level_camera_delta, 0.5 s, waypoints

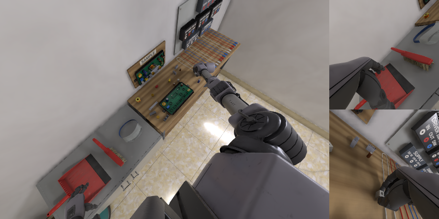R 291 825 684, 13 98 12, -41 -5 91, 11, tips 15 34 125, 22 62 126, 5 57 126, -11 40 66, -27 38 59. L -385 691 -212, -9 100 -1, 63 5 -78, 96, tips 15 12 123, 26 -105 124, 5 -106 125, -16 -106 122, -40 -102 103. Base. Camera 1666, 0 93 36, 100 0 0

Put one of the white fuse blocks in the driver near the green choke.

R499493498500502500489t503526489i498483493m500486493r500500495l500500496 L500500500
